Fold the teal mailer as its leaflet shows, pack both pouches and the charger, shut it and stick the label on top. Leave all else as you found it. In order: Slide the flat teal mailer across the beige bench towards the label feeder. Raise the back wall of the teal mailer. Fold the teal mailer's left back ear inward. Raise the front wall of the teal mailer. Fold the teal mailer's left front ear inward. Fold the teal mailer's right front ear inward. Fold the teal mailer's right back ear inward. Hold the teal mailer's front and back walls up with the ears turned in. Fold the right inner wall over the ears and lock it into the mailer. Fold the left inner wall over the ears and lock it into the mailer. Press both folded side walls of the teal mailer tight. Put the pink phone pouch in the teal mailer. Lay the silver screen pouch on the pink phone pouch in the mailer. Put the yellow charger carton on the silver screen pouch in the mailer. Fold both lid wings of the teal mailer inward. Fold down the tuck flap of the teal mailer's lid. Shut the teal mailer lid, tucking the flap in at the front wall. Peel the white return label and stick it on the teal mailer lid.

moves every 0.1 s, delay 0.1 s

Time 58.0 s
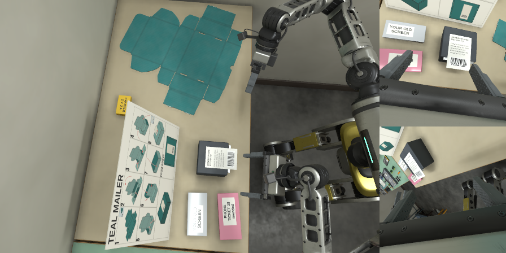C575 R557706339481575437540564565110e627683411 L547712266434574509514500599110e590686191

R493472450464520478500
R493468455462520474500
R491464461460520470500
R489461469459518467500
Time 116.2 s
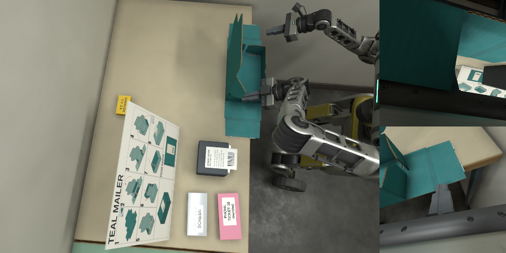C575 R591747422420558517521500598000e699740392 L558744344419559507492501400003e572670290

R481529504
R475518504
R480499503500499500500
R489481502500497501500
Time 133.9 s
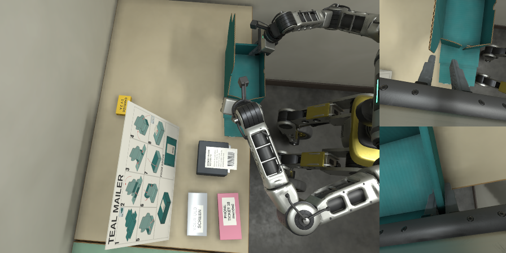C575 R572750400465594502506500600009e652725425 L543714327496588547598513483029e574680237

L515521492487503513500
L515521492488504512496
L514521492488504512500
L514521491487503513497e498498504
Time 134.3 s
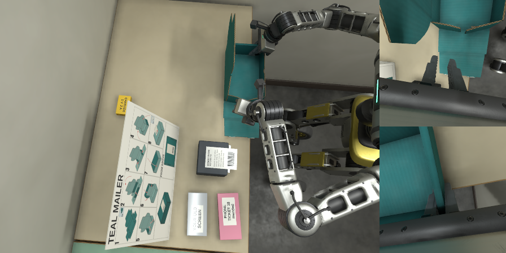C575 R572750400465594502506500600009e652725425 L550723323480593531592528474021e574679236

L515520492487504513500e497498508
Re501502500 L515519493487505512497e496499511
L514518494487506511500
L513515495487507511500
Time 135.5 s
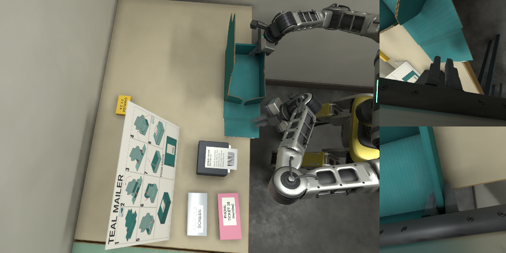C575 R572750400465594502506500600009e652725425 L569741317439579496552535422011e568679258

L512506500488511507500
L512507501487511507496e499493531
L513507501487512507500e500488534
L512506500487511506495e503488535
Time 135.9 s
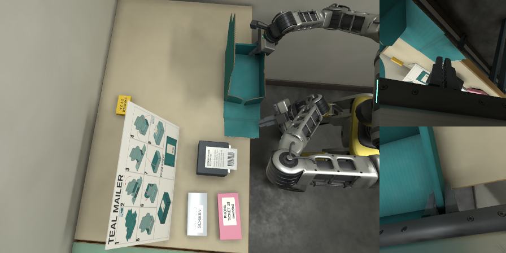C575 R572750400465594502506500600009e652725425 L573743317431572493535525410004e568678267

L512506500488511506500e505494533
L512506501488511507500e507497535
L512509501487511507500e509498539
Re502502499 L510512501488511507500e511503536
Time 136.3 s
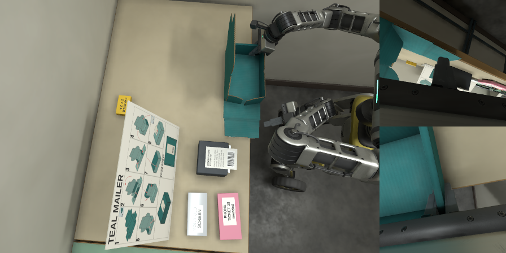C575 R572750400465594502507500600009e652725425 L579746317422563493517510402000e570675283

L503523501492507506500e510514526
L494532500496503505500
L482530500498501503500
L474520500
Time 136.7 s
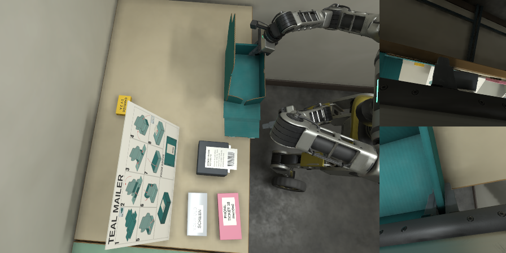C575 R572750400465594502506500600009e652725424 L579757317416554494507500400000e575680295

L479500499500502500500
L489481499500504501500
L494473500500506501500
L495472502500507500500
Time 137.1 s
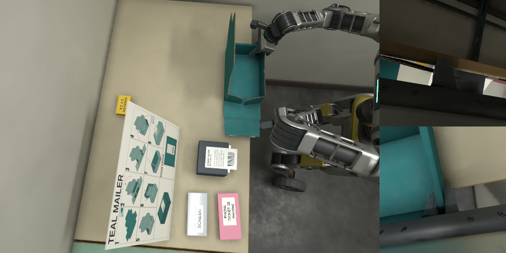C575 R572750400465594502507500600009e652725424 L571753317415553499501500400000e573674291

L496472505500509500500
L496473509500510499500
L496474513500510498500
L496475515500511498500
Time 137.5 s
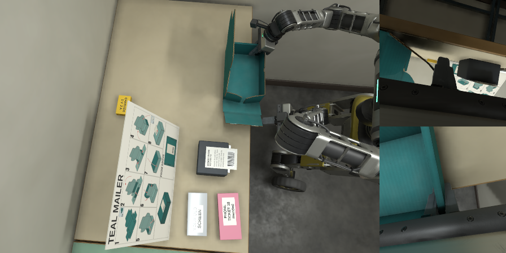C575 R571750400465594500508503600009e653725425 L569742320417555510489500401000e572663287

L498478518499511497500
L499480521499511496500
L499483524499510495500
L499486525498509493500
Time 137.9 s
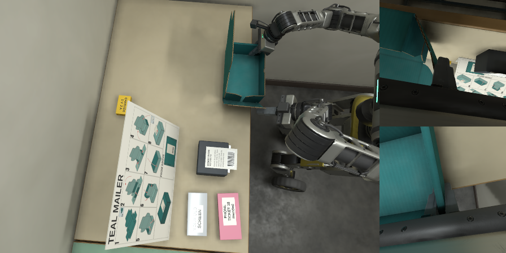C575 R571750400465594502508501600009e653725424 L569733328422559523472500404000e574651282

L499488526497508492500
L499489525498507492500
L499493516499505495500
hold
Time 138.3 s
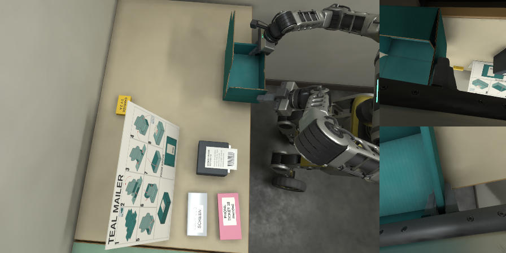C575 R571750400465594502507501600009e653725424 L569727339432568529461500408000e576643278

R501506501
hold
L499501501500499499510
L497501505498494495509e503496506
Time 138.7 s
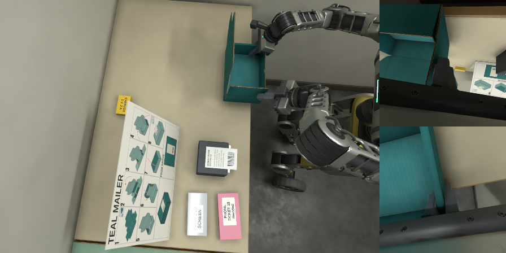C575 R572750400465594502507500600009e652725424 L569727339433569529461501408010e576642277

L496500511497490491511
L497501512497487489500
L498503511497487489516
L497506511498488489500
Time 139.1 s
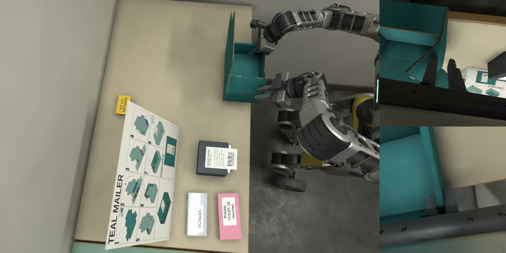C575 R571750400465594502508501600009e653725424 L568728342439578515476500403033e578642280

L497509511498489488512
L497515510498492486500
L497521509499495485500
L497525506499497487500
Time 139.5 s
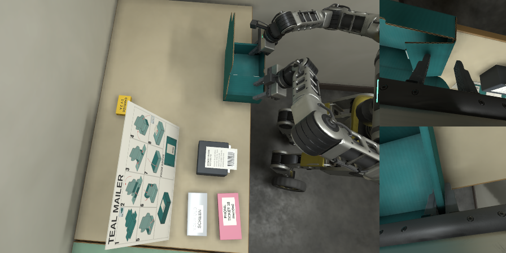C575 R571750400465594503507500600009e652725424 L567732347454589505490500401047e576646284

L498527503499499490497
L499527501
L500526499500500498494
L500525498e499512506
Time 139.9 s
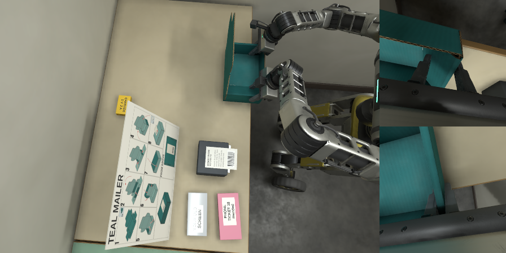C575 R571750400465594503507500600009e652725424 L566743348465594503492501400040e573655284

L499523497499500500484
L499513494499500500500
L500509494500500499490
L500509492499500499490
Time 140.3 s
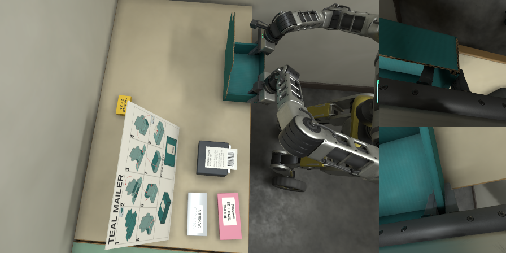C575 R572750400465594503508499600009e652725425 L566748347465594504492501400026e573658285

L500509491498500499490
L500509492497500499490
L500509493496500499490
L500511493496500500490
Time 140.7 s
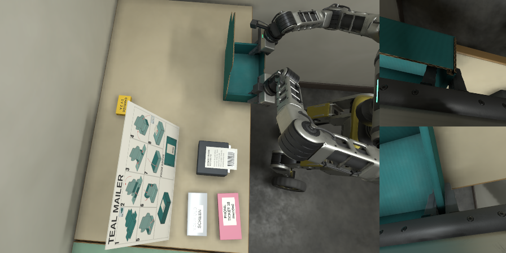C575 R572750400465594503508500600009e652725425 L566748345466594506492504400018e572658282

L500513495496500500491
L500514496
L500514498
hold
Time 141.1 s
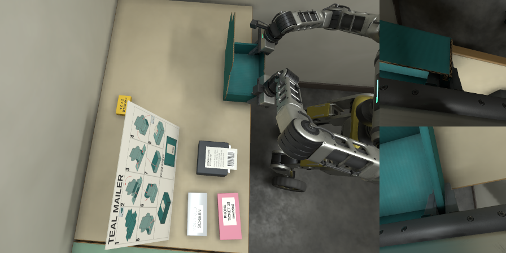C575 R572750400465594503508499600009e652725425 L566750344465594504492501400010e572659283

L500507499500500499497
L500505499500500499492
hold
L500505499500500499504
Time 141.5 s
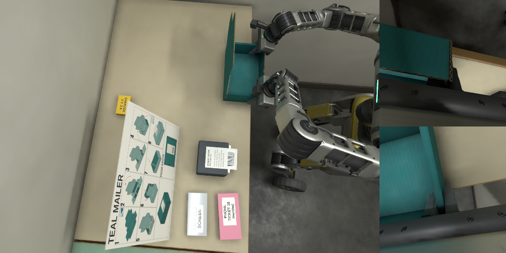C575 R572750400465594503508499600009e652725425 L566751344466594503492500400009e572660284

hold
hold
R501502499 L500502500
R499500498 L498499499
R491499492 L490499492
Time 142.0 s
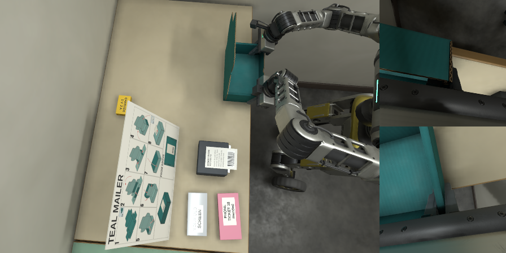C575 R572750400465594503508500600009e652725425 L566751344466594503492500400009e572660284

R482499484 L481499485500500500500
R477500480 L476499481
R477500480 L476499481
R478500481 L477500481
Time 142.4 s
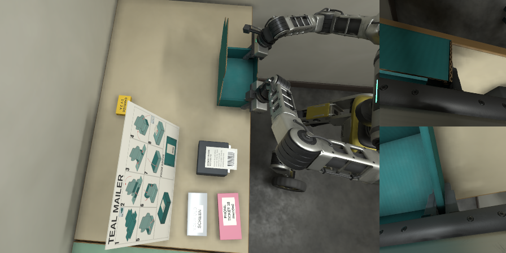C575 R564750394466594503507500600009e644726420 L558751338466594503491500400009e571659277

R480500482500498500510 L479500483500499501510e499496484
R488500489500498500507 L487500490500499501507
R496499496 L495500497500500500500
hold
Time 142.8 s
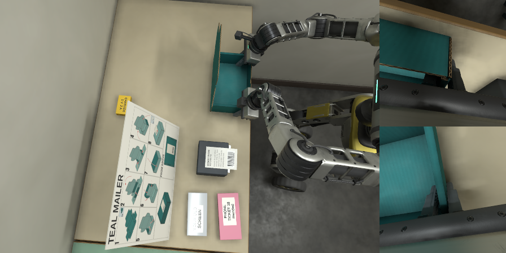C575 R557750388466594502506500600016e636726415 L551751332466594503492500400016e570659271

R497500500500500502500 L498500500500500501500
R483498502500501508500 L488497501500500505500
R469497503501501514500 L475493502501500509500
R463496503501501516500 L470492503501500511500e499505499
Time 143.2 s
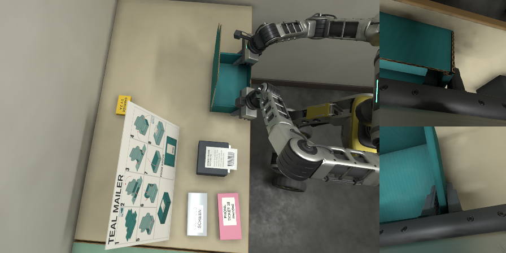C575 R552749388459591503507500600016e635726414 L547749332462592503491500400016e570658271

R465495502501501516500 L471492502501499511500e498508496
R478496501501501511500 L483495501501499507500
R493499501 L494498500
hold
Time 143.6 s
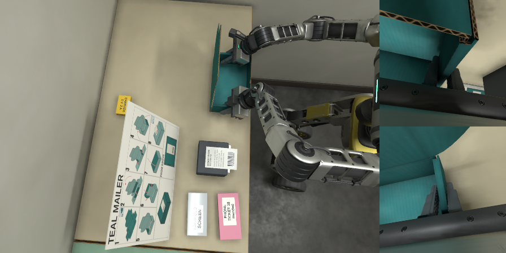C575 R540747389443582505508500600016e634727412 L537747333450587504492501400016e570660270

R500500501500500500492 L500501500500501500492
R500500500
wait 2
R500501500 L501501500
R500506500 L501506500
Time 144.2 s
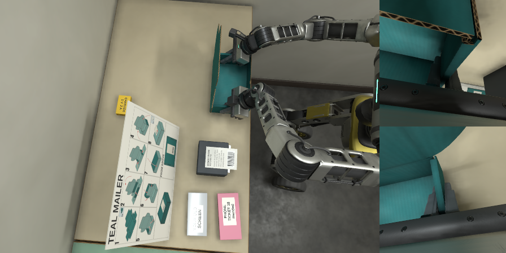C575 R540748389443582505508500600009e634727412 L537747333450587505491501400010e570660270

R500512500 L500512500
R500518500 L500518500
R501523500 L501522500
R501520500 L501519500
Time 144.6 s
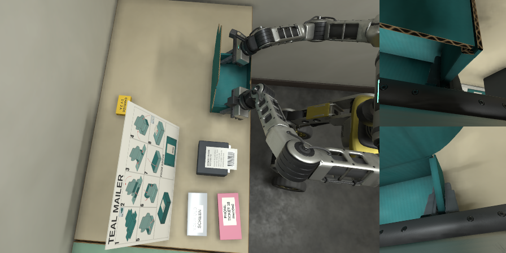C575 R540749389442581505509500600010e635727412 L537748333449586505491501400010e569662270

hold
hold
hold
hold
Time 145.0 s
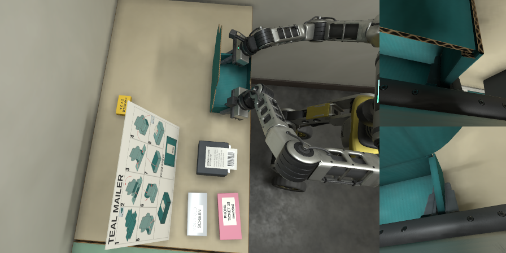C575 R540749389442581505509500600009e635728412 L537749333451587505492501400010e569663270

hold
R500509500500500499517 L499507500500500501516
R502499500500500499520 L500497500500500501524
R506480500 L505477500
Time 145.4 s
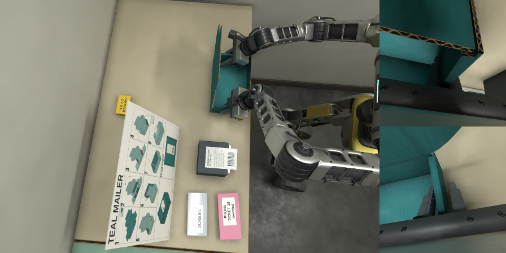C575 R540749389444583505509500600029e634728412 L538749333452588505492501400025e569662270

R512462500 L512456498500499502509
R519456501500501504500 L515449491501496501500e508467485
R522459504501504506500 L512455482502492499508e510468478
R526468508502508508500 L506468465504484496500
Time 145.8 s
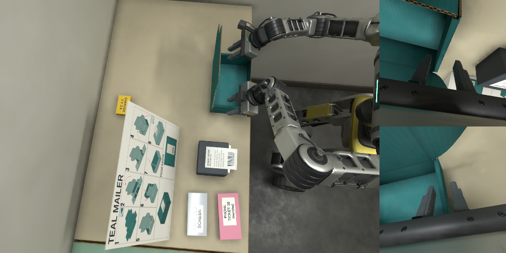C575 R547734390441580506510500599029e634725415 L542731330451587503496502400051e571652265

R529475512502510511503 L500480450505477494508
R530480514502511513500 L498487443506475493500
R528482513502511512500 L498488443506474493507e514497452
R517489508502507507500 L498488444506474493500e517499454
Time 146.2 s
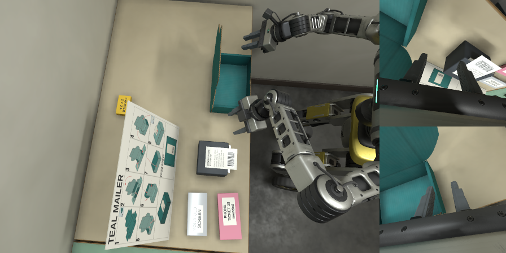C575 R560723395430569518525500597032e644726420 L543722308459591496529509405066e576647247

R506497503 L498490445506474493508e519502456
R500501500500500500500 L497495445506474493500e520508458
L498499445506474493508e521511461
L498505446506475493500e521519462
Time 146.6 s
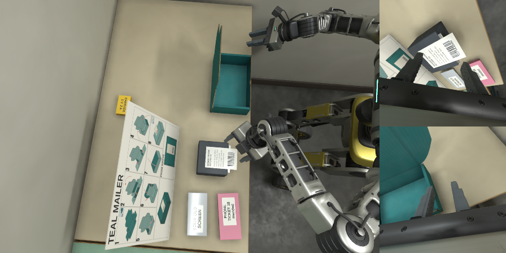C575 R562721396428566522529500596032e648727421 L542719284472596491565512425082e584648227

L498511447506475494508e520524466
L499517447505474493500
L498519447505474493508
L498520448506475494500e520526477
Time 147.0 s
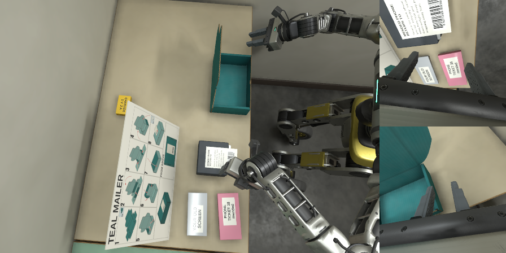C575 R562721396428566522529500596032e648727421 L541724260486599492590509457098e593657211

L498520448506475494508e520523480
L499521448506475493500e518516485
L499519453506476494500e515511489
L499511471503485497500
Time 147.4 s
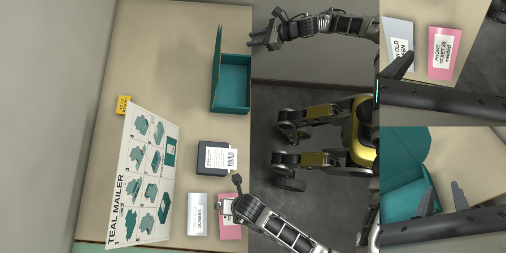C575 R562721396428566522529500596032e648727421 L540733237498600499600502495106e602666203

L499503490
hold
L500500501
L500503501
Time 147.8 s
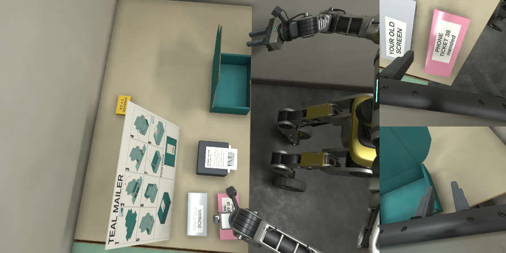C575 R562721396428566522529500596032e647727421 L540734232500600500600500504106e604668201

L499515501500502500500
L499526500
L499528500500502500500
L500524500
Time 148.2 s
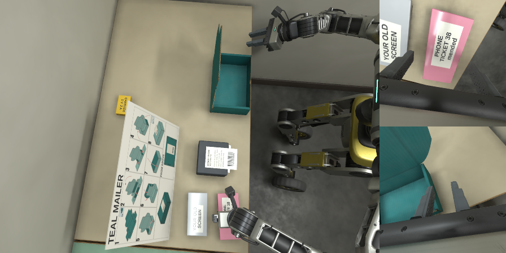C575 R562721396428566522529500596032e647727421 L540742232500600500600500502106e603669202

L500522500
L500519500
L500512500
hold
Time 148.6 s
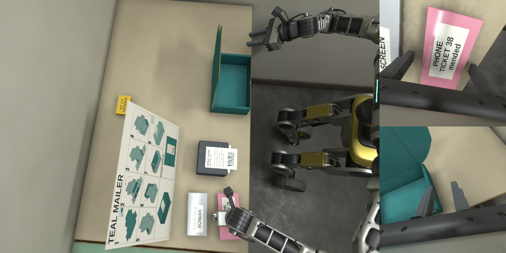C575 R562721396428566522529500596032e647727421 L540751232500600500600500501106e601671203

hold
L500499500500500500497
hold
L500500500500500500497
L500500500500500500497
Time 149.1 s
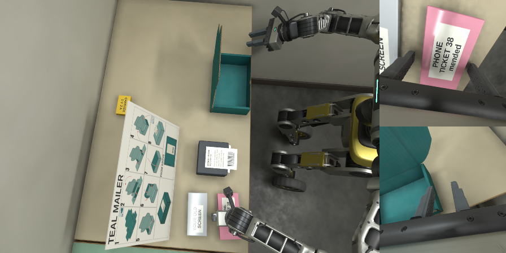C575 R562721396428566522529500596032e647727421 L540752232500600500600500501103e601671203

L500500500500500500497
L500500500500500500497
L500500500500500500497
L500500500500500500497
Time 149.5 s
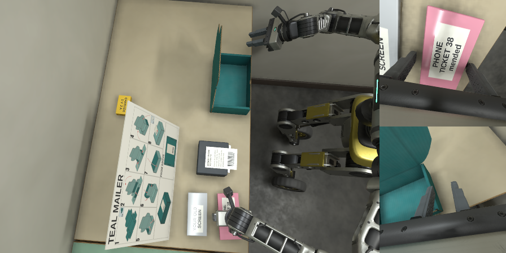C575 R562721396428566522529500596032e647727421 L540752232500600500600500501097e601671203

L500500500500500500497
L500500500500500500497
L500500500500500500497
L500500500500500500497
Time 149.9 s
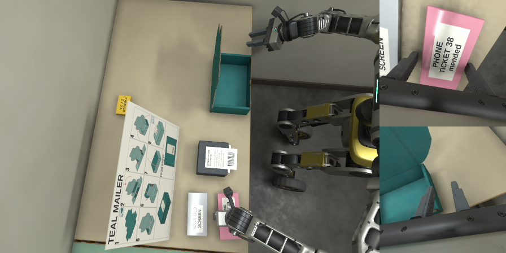C575 R562721396428566522529500596032e647727421 L540752232500600500600500501091e601671203

L500500500500500500497
L500500500500500500497
L500500500500500500497
L500500500500500500497
